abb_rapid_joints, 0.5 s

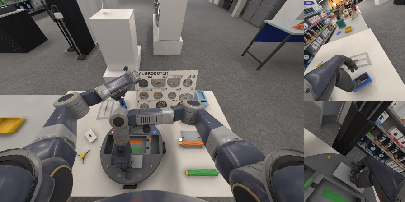R joints -12 62 -83 87 98 -90 -82, 180 108 117, -1 0 -100, -100 1 1, 1, tips 15 39 124, 23 55 125, 6 55 125, -10 42 56, -22 42 51. L joints 19 70 -84 62 39 -111 151, 580 230 115, 24 7 -97, 30 -96 0, 32, tips 15 -23 125, 24 -70 125, 7 -70 125, -10 -40 66, -22 -39 60. Torso joints 612. Base. Head 0 52. Camera 109 1 666, 61 0 -79, 0 -100 0
T_ROB_R: MoveAbsJ [-12.3,61.6,-82.5,87.1,98.0,-90.1,-81.9], vmax, fine, tool0;
T_ROB_R: g_MoveTo 0.7;
T_ROB_R: Set_thumb [15.0,39.2,123.9];
T_ROB_R: Set_index [23.4,54.9,125.1];
T_ROB_R: Set_middle [5.7,54.9,124.6];
T_ROB_R: Set_ring [-10.3,42.0,55.9];
T_ROB_R: Set_little [-21.9,41.8,51.1];
T_ROB_L: MoveAbsJ [18.8,70.3,-84.4,62.1,39.3,-111.1,150.6], vmax, fine, tool0;
T_ROB_L: g_MoveTo 32.1;
T_ROB_L: Set_thumb [15.3,-23.0,124.7];
T_ROB_L: Set_index [24.0,-70.1,125.3];
T_ROB_L: Set_middle [6.7,-70.0,125.4];
T_ROB_L: Set_ring [-9.8,-40.0,65.8];
T_ROB_L: Set_little [-21.6,-39.2,59.7];
Set_torso [612.0];
Set_base [0.0,0.0,0.0];
Set_head [0.1,52.0];

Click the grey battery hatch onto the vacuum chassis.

T_ROB_R: g_MoveTo 0.6;
T_ROB_R: Set_thumb [16.0,57.2,116.9];
T_ROB_R: Set_index [21.5,45.6,121.2];
T_ROB_R: Set_middle [5.7,46.9,121.6];
T_ROB_R: Set_ring [-10.5,42.3,55.7];
T_ROB_R: Set_little [-21.5,41.8,51.0];
T_ROB_L: MoveAbsJ [16.3,68.4,-83.3,57.5,38.7,-111.3,154.7], vmax, fine, tool0;
T_ROB_L: g_MoveTo 31.9;
T_ROB_L: Set_thumb [15.4,-23.0,124.8];
T_ROB_L: Set_index [23.9,-69.8,125.3];
T_ROB_L: Set_middle [6.7,-70.1,125.4];
T_ROB_L: Set_ring [-9.8,-39.9,65.9];
T_ROB_L: Set_little [-21.4,-39.2,58.9];
